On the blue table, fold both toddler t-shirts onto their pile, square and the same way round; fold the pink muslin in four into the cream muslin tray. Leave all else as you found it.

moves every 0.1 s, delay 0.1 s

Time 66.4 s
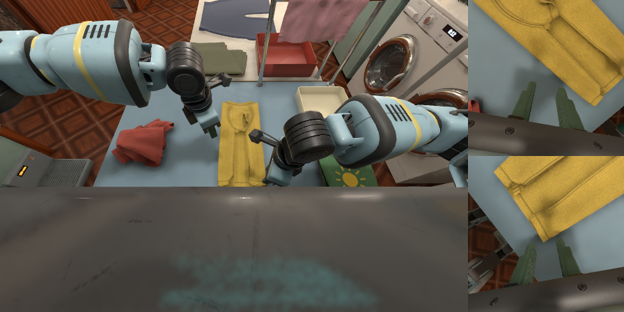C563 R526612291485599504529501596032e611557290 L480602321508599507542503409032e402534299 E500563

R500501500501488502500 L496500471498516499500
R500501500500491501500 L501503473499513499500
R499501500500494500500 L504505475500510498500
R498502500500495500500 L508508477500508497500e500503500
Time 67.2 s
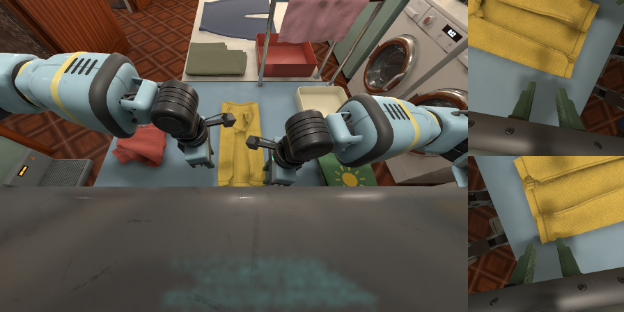C563 R525613292483598501505500600032e611557290 L485607299514599502509500400032e402539299 E500563

R496504500500495500500 L521514482500507497500
L514509490500505498500
L505503497
L500500500500500500500
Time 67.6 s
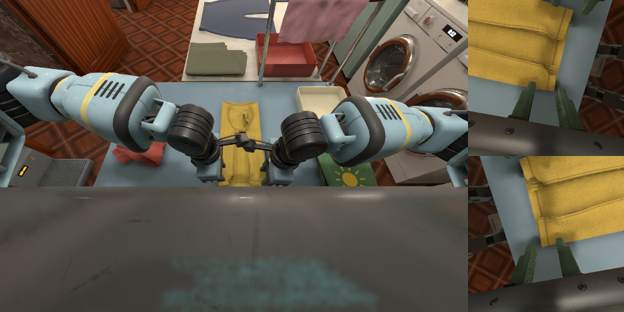C563 R524615291483598500499500600032e610558291 L491612294518598500500500400032e407543301 E500563

L500500500
R500501500 L500501500
R498505499 L501507498
R496510498 L501514496
R494515497 L501520494
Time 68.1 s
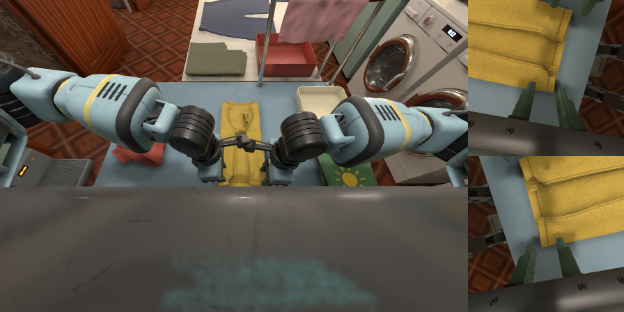C563 R523616291483599500500500600032e609559291 L491614293517598500500500400032e408545301 E500563

R494518497 L501523493e504512501
R496518498 L501522495
R498515499 L500517499
R499512500 L500514500
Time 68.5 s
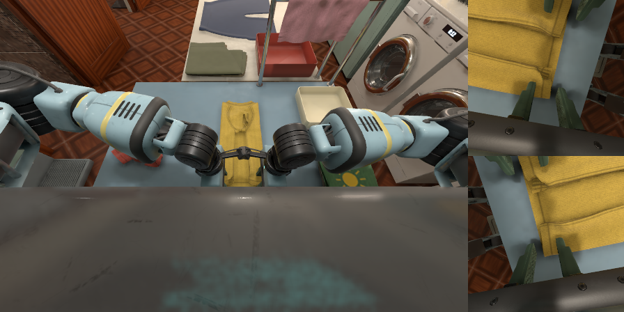C563 R521623290483599500500500600032e607564291 L492623291517598501501500400032e409550301 E500563

R500511500 L500512499
R500510500 L500510500
R500509499 L500508501
R500506500 L500505500
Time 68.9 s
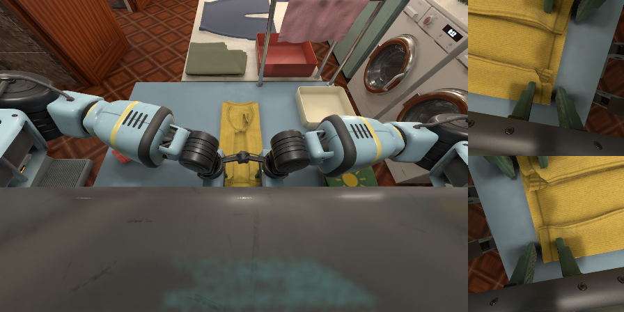C563 R521627290483599500500500600032e607566290 L492628291517598500500500400032e409552301 E500563

hold
hold
hold
R500503500500500500500 L500503501501500500500
R500503501502500500495 L500503502502500500494
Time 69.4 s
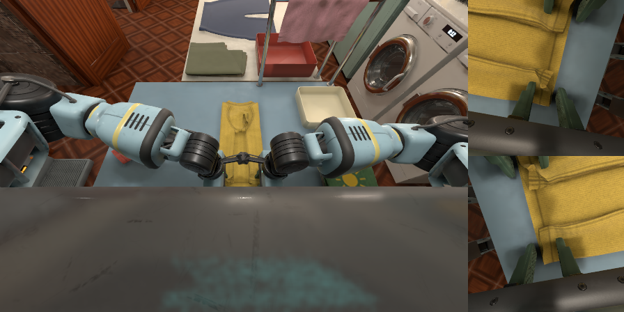C563 R521628290483598501500499600032e607566290 L492628291517598501500501400032e410553301 E500563

R500503502503500500500 L500502503503500500500
R500503503503500500492e500498501 L500502503502500500493
R500503502 L500502502501500500500
R500503502500500500492 L499502502500500500492
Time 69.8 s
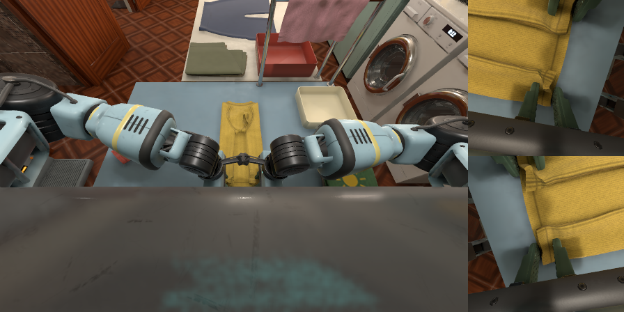C563 R521628291483598505500495600022e607566290 L492628292517598505500505400022e410553301 E500563

R500502503 L499502503
R501503502499500500493 L499503503500500500493
R500503503499500500493 L499503503500500500493
L499503502
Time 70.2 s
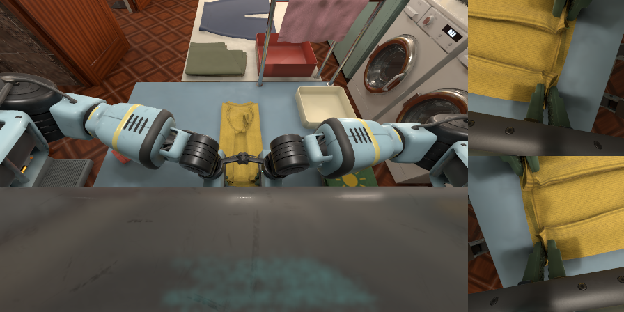C563 R521628292483598505499495600006e607565291 L492628293518598506500506400006e410553301 E500563

R501503502 L499503503
R501503503 L499503504
hold
hold
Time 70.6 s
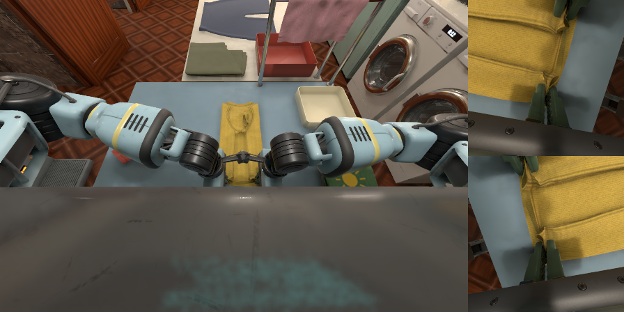C563 R521628293483598505499495600005e607565291 L492628294518598505500505400006e409553301 E500563

hold
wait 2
R500498502 L499498502
R500492503 L499492503
R500485505 L500485505500500501495
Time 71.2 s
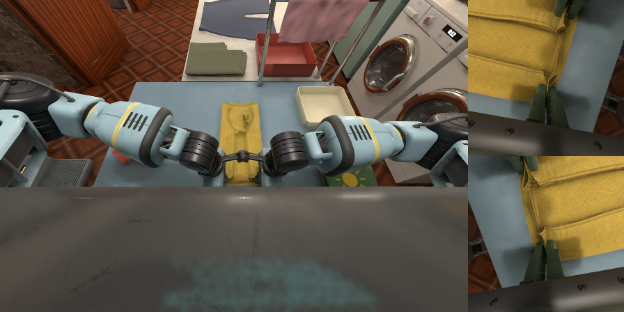C563 R521626293483598504500495600005e607564291 L492627294518598505500505400005e409552301 E500563

R500480507 L500479506
R500478508 L500478507e498482502
R500479508 L500479508
R500480510498500500500 L500479510499500500500
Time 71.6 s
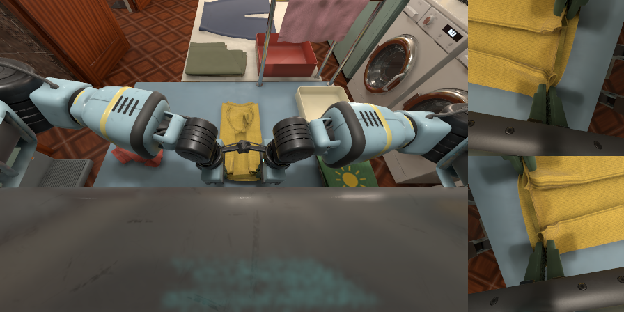C563 R521617296483598505500495600005e607559292 L492618297517598505500505400003e409545301 E500563

R500480511 L500480512498500500500
R500481513497500500500 L500482513497500500500
R500483514 L500483513497500500500
R500486512498500500500 L500486512
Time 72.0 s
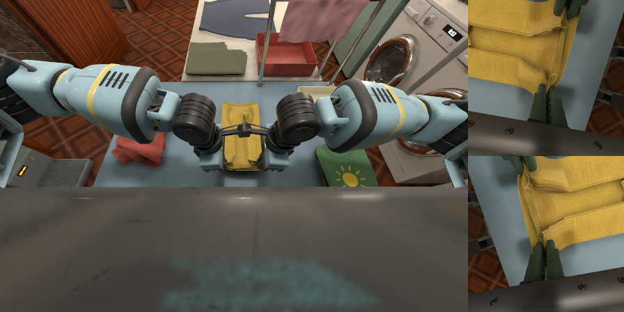C563 R521609302483598501500499600005e607554294 L492609302517598501500501400003e407540301 E500563

R500490509e499491502 L500490509499500500500
R500495505499500500500 L500495505
hold
hold
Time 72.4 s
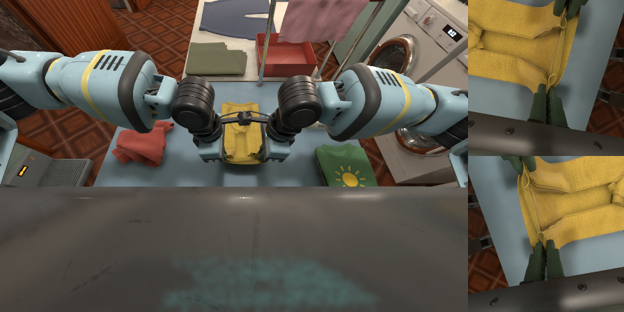C563 R521607304482598500500500600005e607552294 L492607305518598500500500400003e407539301 E500563

hold
R500497503 L500497503
R500493506 L500493507
R500488510 L500488510
R500485513 L499485512
